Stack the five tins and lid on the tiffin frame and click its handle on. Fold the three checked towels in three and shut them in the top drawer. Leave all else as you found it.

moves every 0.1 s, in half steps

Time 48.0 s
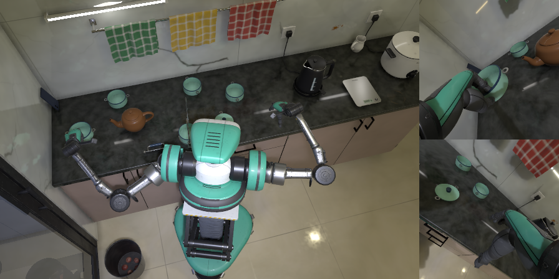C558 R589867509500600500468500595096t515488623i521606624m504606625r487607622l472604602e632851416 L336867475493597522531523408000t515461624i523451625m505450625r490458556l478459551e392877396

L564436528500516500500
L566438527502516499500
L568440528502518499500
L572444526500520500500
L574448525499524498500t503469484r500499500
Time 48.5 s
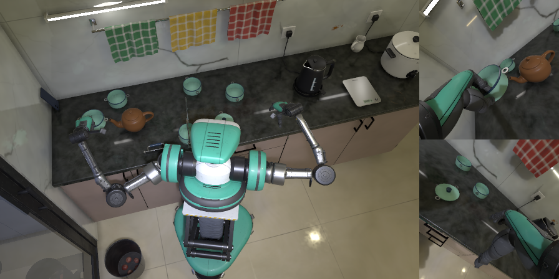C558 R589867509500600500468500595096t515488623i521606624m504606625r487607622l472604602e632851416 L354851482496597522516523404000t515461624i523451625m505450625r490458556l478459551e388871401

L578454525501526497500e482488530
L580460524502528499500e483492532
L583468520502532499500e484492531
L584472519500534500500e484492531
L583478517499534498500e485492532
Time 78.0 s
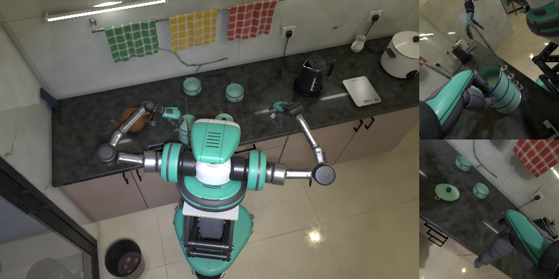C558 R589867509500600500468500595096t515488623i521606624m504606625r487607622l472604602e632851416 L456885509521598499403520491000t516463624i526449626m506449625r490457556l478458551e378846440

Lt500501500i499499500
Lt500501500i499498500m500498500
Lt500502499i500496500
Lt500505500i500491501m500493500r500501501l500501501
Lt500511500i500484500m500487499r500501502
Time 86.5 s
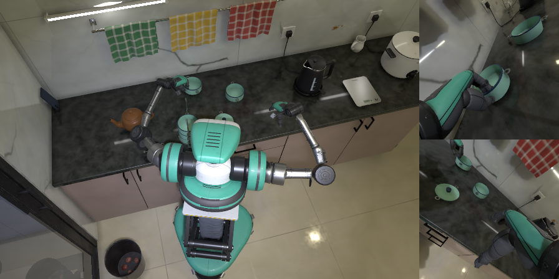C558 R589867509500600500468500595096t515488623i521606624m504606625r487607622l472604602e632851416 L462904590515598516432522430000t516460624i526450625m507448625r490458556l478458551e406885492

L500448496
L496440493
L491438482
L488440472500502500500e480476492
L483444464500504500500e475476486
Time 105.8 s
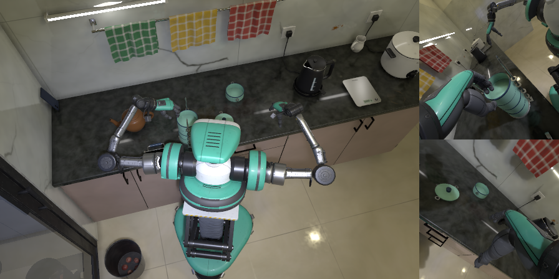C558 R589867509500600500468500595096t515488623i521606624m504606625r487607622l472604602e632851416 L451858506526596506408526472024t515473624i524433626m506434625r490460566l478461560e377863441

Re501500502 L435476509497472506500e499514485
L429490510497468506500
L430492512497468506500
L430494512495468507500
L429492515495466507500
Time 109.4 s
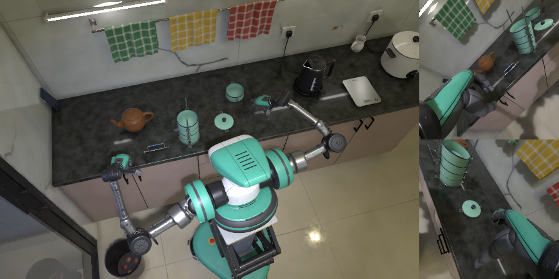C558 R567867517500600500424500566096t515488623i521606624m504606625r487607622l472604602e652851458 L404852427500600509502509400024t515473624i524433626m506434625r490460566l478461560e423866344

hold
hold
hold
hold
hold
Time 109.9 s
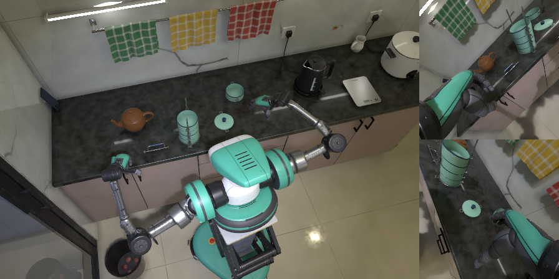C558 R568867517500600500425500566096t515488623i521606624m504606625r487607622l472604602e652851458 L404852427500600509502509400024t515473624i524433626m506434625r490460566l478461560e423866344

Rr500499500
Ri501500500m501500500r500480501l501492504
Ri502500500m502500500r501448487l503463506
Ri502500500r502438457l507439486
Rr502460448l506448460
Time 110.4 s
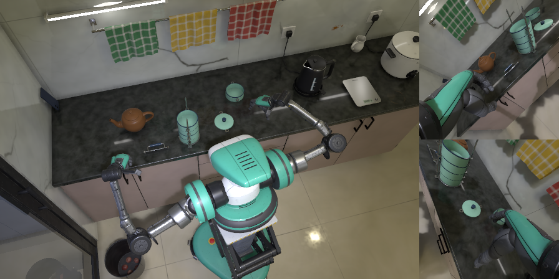C558 R568867517500600500425500566096t515488623i523605624m506606625r489543592l477550599e652851458 L404852427500600509502509400024t515473624i524433626m506434625r490460566l478461560e423866344

Rr502488463l504476456
Rr501499488l500497472
Rr500500498l500500492
Rr500500497l500500496
R497500499498500501500r500500498
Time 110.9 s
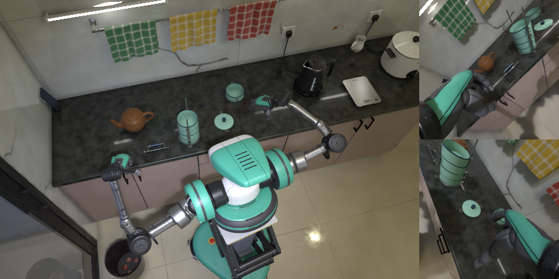C558 R568867517500600500425500566096t515488623i523606624m506606625r490540568l478538561e652851458 L404852427500600509502509400024t515473624i524433626m506434625r490460566l478461560e423866344

R494500497494502505500r500500498
R487500493488504511500
R479498490480506517500r500501499
R473498487474508523500
R467496484465510527500
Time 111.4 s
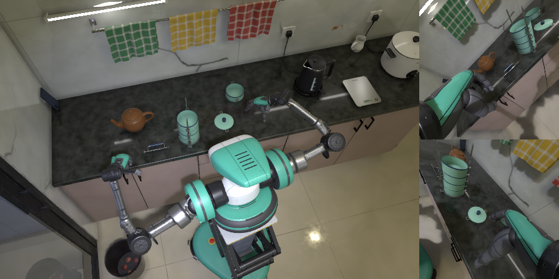C558 R562867513485597483428501570096t515488623i523606624m506606625r490540566l478539560e651852460 L404852427500600509502509400024t515473624i524433626m506434625r490460566l478461560e423866344

R461490482456512532500
R457482482450516537500
R455474483442518539500
R456464485432518542500
R457456491424518544500
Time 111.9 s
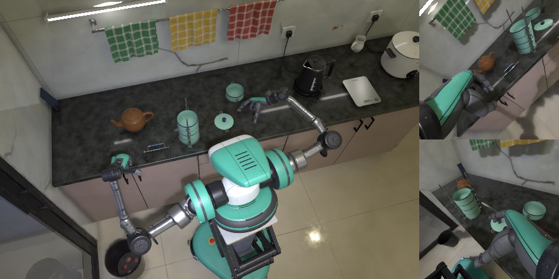C558 R549859507449565443437517576096t515488623i523606624m506606625r490540566l478539559e649856465 L404852427500600509502509400024t515473624i524433626m506434625r490460566l478461560e423866344

R461446502415520544500
R467438515406520544500
R475430529397518545500
R486428546390514544500
R497432567384510545500
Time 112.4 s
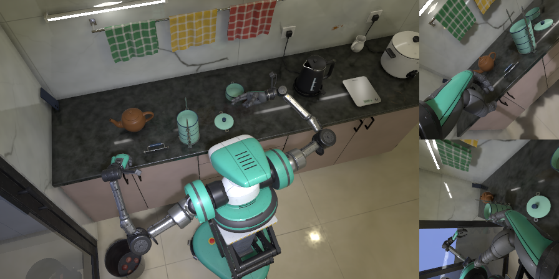C558 R541838514429475434434555551096t515488623i523606624m506606625r490540566l478539559e646863471 L404852427500600509502509400024t515473624i524433626m506434625r490460566l478461560e423866344

R509440588377506546500
R521450609373502546500e482532521
R531460628374500548500e481528519
R538464643377504553500e481524519
R544466653381510553500e485514515
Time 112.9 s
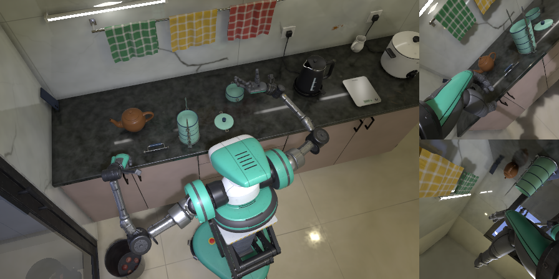C558 R549824550457411512410542490096t515488623i523606624m506606625r490540566l478539559e640872477 L404852427500600509502509400024t515473624i524433626m506434625r490460566l478461560e423866344

R544474650389516546500e489502513
R543484635397520540500e492490511
R538504616401518536500e494486510
R531526594403514530500e496486509
R521544575404508527500e497486506
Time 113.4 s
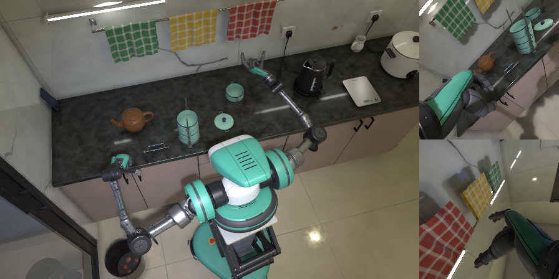C558 R560827585490451587401495486096t515488623i523606624m506606625r490540566l478539559e638870480 L404852427500600509502509400024t515473624i524433626m506434625r490460566l478461560e423866344

R511558551404504527500e497482506
R500564527405502525500e495484507
R490570503409496520500e495486507
R482570482413492518500e495484507
R479566468415492515500e493484508
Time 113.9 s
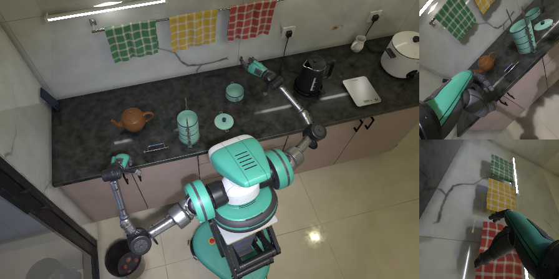C558 R558848589491531594405469501096t515488623i523606624m506606625r490540566l478539559e636866482 L404852427500600509502509400024t515473624i524433626m506434625r490460566l478461560e423866344

R480560461419494513500e489486513
R482554462422496514500e482488518
R486548473424500515500e474490525
R490538489429506515500
R492532502438510512500
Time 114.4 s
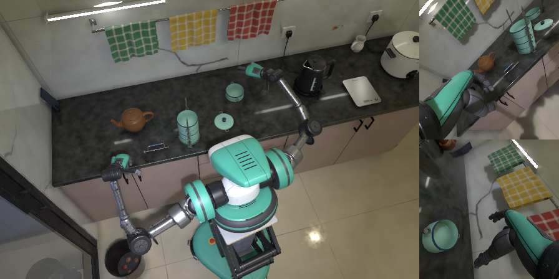C558 R554863580483583553410465526096t515488623i523606624m506606625r490540566l478539559e631863487 L404852427500600509502509400024t515473624i524433626m506434625r490460566l478461560e423866344

R492526506446512510500
R492520506455512508500
R493514504463512506500
R494512501469510505500
R495510498475508504500
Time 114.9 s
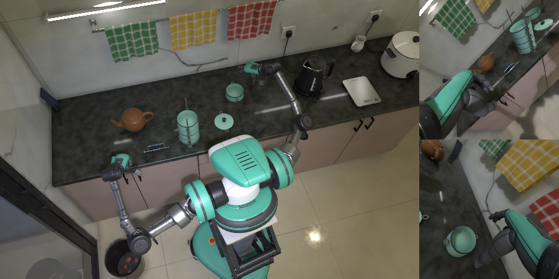C558 R552869580481596521416473547096t515488623i523606624m506606625r490540566l478539559e621862494 L404852427500600509502509400024t515473624i524433626m506434625r490460566l478461560e423866344

R495508498479506502500
R495504498485504501500
R497500499491502500500
R499500498
hold
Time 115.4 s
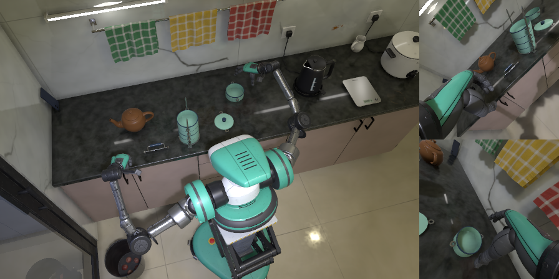C558 R551870579481597512417478551096t515488623i523606624m506606625r490540566l478539559e617861496 L404852427500600509502509400024t515473624i524433626m506434625r490460566l478461560e423866344

hold
R501506502t500501500i500497501m500499500
R500514500t500506501i500490501m500493500
R502524499t500512501i500486501m500488500
R502532499t500514501i501488500m500488500
R502542499t500511500i501489500m500488500
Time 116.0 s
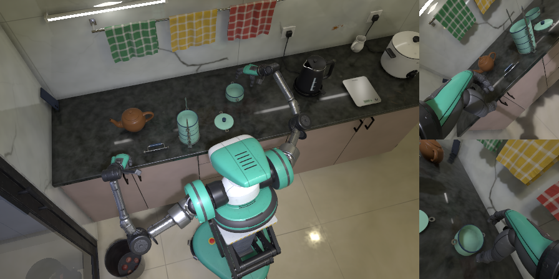C558 R551875579481597512417478551079t515500624i523591626m506595625r490540566l478539559e619863495 L404852427500600509502509400024t515473624i524433626m506434625r490460566l478461560e423866344

R502552499t500510500i500489500m500488500
R501556502t500512500i500489500m500488500
R500558500t500513500i500490500m500488500e513514491
R502560499t500510500i500495500m500495500
R504560498t500503500i500497500m500495500
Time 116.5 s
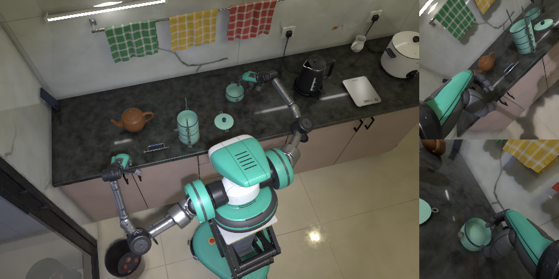C558 R552890579481597512417478551045t515517624i524576626m506577625r490540566l478539559e622868493 L404852427500600509502509400024t515473624i524433626m506434625r490460566l478461560e423866344

R502560499t500502500
R500558500t500504499i500496499m500496499r500500499
R500552500500502500500t500501500i500499500m500499500r500499500
R502544499r500499500
R502536499r500500501
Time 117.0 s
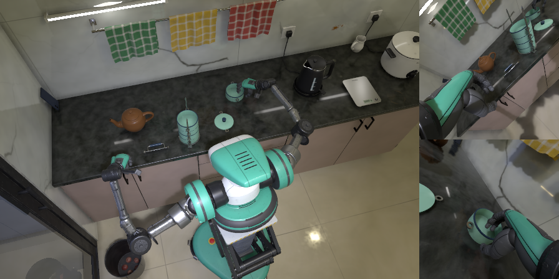C558 R552905579481597512417478552040t515519624i524574626m506574625r490540566l478539559e624873491 L404852427500600509502509400024t515473624i524433626m506434625r490460566l478461560e423866344

R502530499r500501500
R500520500
R500512500
R500504500
hold
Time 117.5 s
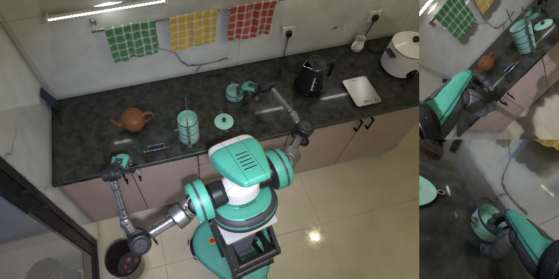C558 R552910579481597512417478552041t515519624i524574626m506575625r490541566l478539559e624874491 L404852427500600509502509400024t515473624i524433626m506434625r490460566l478461560e423866344

hold
Rt500505500i500494500m500495500
hold
Rt500505500i500494500m501495500
Rt500505500i500494500m501495500
Rt500504500i500494500m500495500
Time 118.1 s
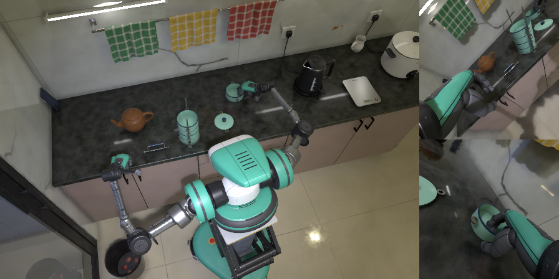C558 R552910579481597512417478552026t515526625i524565626m507567625r490541566l478539559e624874491 L404852427500600509502509400024t515473624i524433626m506434625r490460566l478461560e423866344

Rt500504500i500494500m500495500
Rt500505500i500494500m500495500
Rt500505500i500494500m500495500
Rt500505500i500493500m500495500
Rt500505500i500493500m500495500
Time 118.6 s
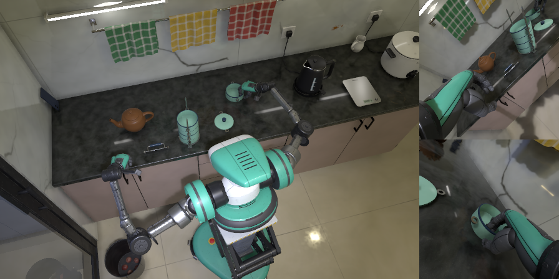C558 R552910579481597512417478552010t515533625i524555626m506559626r490541566l478539559e624874491 L404852427500600509502509400024t515473624i524433626m506434625r490460566l478461560e423866344

Rt500505500i500494500m500494500
Rt500505500i499497499m500494500
Rt500505500m500494500
Rt500505498i499495498m500498498
Rt501514495i498490497m499495496r500500498l501501498
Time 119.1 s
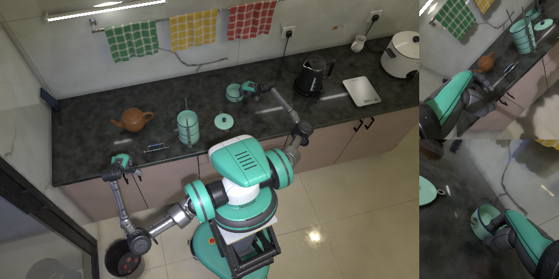C558 R552910579481597512417478552000t515537625i524552626m507553625r490541566l478539559e624874491 L404852427500600509502509400024t515473624i524433626m506434625r490460566l478461560e423866344

Rt502522490i496486495m499491494r500500497
Rt503525489i496485494m499489495l501501497
Rt503526488i496485493m499489494r500500497
Rm498488494r500500497l500500498
Rt504528487i493489495m498487493r500500497l500500498
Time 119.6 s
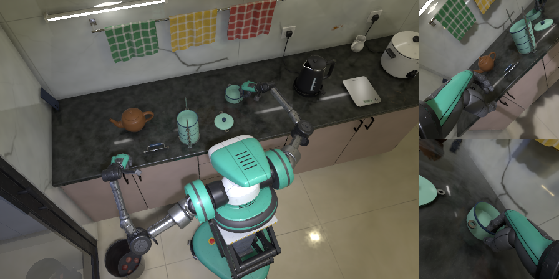C558 R552910579481598512417478552000t513538624i526548625m504553625r490540561l479540555e624874491 L404852427500600509502509400024t515473624i524433626m506434625r490460566l478461560e423866344

Rr500500497l500500498
Rt506529486i495487494m501487492l500501498
Ri497484493r500501497l500501498
Ri498483492l500501498
Rt505529486m500487493l500501498
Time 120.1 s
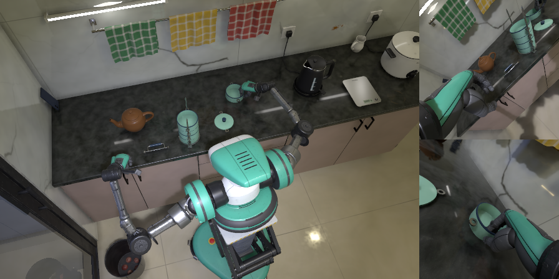C558 R552910579481598512417478552000t514538624i524549625m505552624r491541557l478541552e624874491 L404852427500600509502509400024t515473624i524433626m506434625r490460566l478461560e423866344

Rt505531485r499501498
hold
Rt505531484m496486492r499501499
R500496500t505532483i495483492r500501499
R502488499m497485491
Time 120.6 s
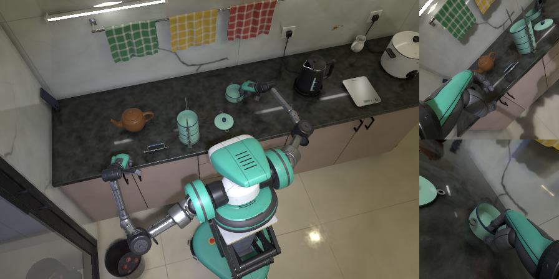C558 R552909579481598512417478552000t514539624i524550626m507552625r490542556l478542551e624874491 L404852427500600509502509400024t515473624i524433626m506434625r490460566l478461560e423866344

R502478499m498485491r500501500
R502466499t506532484
R499452498
R498438496
R497428495e498472505
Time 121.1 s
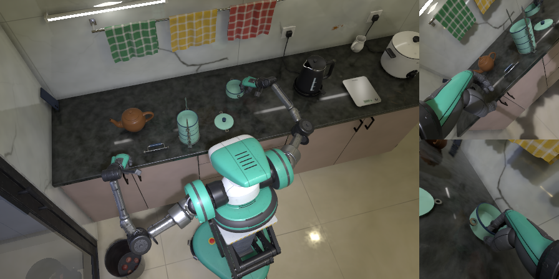C558 R552898579481597512417478552000t514539624i524550626m505552625r490543556l478542551e624872492 L404852427500600509502509400024t515473624i524433626m506434625r490460566l478461560e423866344

R494424489e500470504
R490424480
R482430469
R473432462501502502500
R470438455
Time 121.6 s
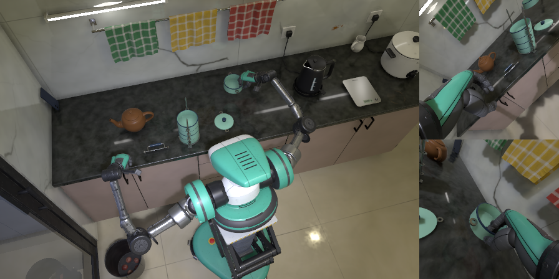C558 R547879572481597513418477552000t514539624i524550626m505552625r490543556l478542551e624865492 L404852427500600509502509400024t515473624i524433626m506434625r490460566l478461560e423866344

R468442451498502501500
R468444451498502501500
R468446451500502500500
R468444451500504500500
R467444450
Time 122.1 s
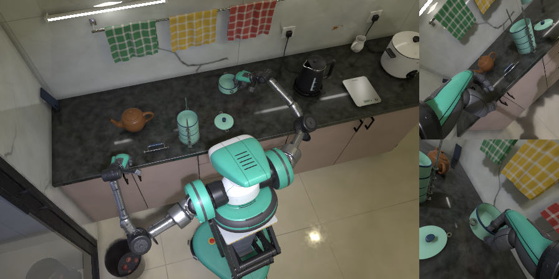C558 R539864559481597513420477555000t514539624i524550626m505552625r490543556l478542551e625861492 L404852427500600509502509400024t515473624i524433626m506434625r490460566l478461560e423866344

R467444450500502500500e493476504
R467444450
R467444450500502500500
R468446451
R468444451498502501500
